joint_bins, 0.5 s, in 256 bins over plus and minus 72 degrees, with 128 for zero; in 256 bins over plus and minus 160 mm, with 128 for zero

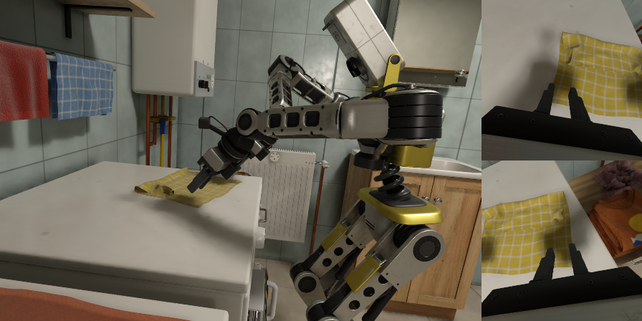R joints 119 -5 -122 99 -100 74 125, 472 14 900, 60 -23 -77, -36 -93 0, 29. L joints 100 56 -107 100 -99 43 21, 571 218 899, 56 -30 -77, -47 -88 0, 28. Torso joints 326. Base. Camera 533 914 1120, -9 -97 -22, -99 7 8

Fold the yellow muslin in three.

121 119 125 131 113 140 145 61 119 138 127 137 105 108 140 65 128 128 128 128
